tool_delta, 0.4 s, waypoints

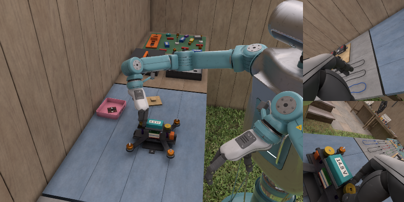R -31 638 810, 1 100 0, 25 -1 -97, 10, tips 15 30 124, 15 66 125, 7 45 63. L 207 517 444, 0 100 0, 97 0 25, 96, tips 15 12 123, 21 -106 124, 4 -106 125. Base. Camera 744, 0 55 83, 100 -1 0

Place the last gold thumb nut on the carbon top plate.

R501501501500500560490t502515496i503486495m500500500
